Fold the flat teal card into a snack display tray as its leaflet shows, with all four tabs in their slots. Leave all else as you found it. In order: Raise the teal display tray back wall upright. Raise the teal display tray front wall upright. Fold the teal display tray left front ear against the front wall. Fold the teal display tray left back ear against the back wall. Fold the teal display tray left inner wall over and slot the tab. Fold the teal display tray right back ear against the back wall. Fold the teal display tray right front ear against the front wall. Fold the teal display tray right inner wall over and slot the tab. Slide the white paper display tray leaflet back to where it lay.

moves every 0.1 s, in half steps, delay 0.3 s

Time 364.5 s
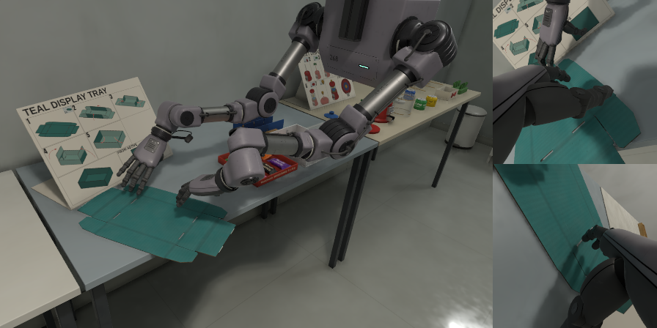C529 R429648485462592512483505402096t515462607i529632605m505633605r481633602l455625582e519600542 L481643444488599507585514448044t575421590i529364604m505361614r481369611l459394601e570599473

Lt496497499l500498498
hold
Lt500500499
Ll500499498
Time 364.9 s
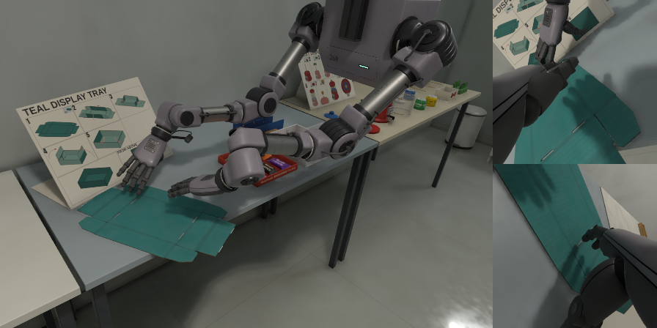C529 R429648485462592512483505402096t515462607i529632605m505633605r481633602l455625582e519600542 L481643444488599507585514448030t557397575i530357598m505347602r480356598l456378586e570599473

Lt499500500
Ll500500499
Ll500501501
hold
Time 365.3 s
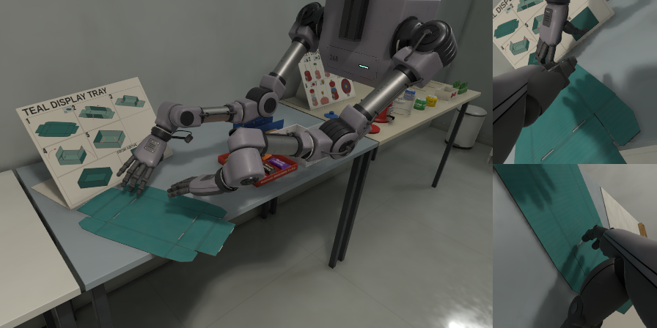C529 R429648485462592512483505402096t515462607i529632605m505633605r481633602l455625582e519600542 L481643444488599507585514448030t557397574i530357597m505347602r480355597l456377584e570599473

hold
L503522503503500503500
L510556507507502510500
L517578509508504514500
L517580509508504514500
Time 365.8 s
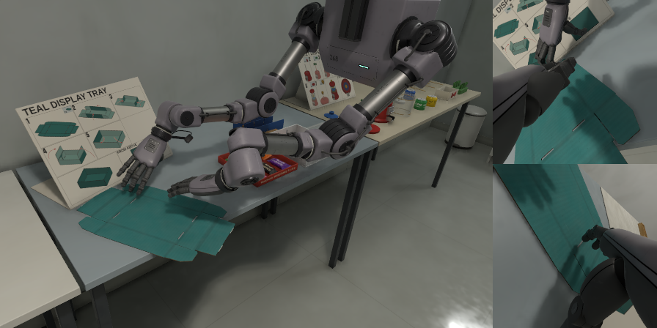C529 R429648485462592511483505402096t515462607i529632605m505633605r481633602l455625582e519600542 L481645445487599508584515449029t555396574i530357597m505347602r480355597l456378585e570600473

L511562509505504509500
L507544504501502504500
L504532501
L506528503
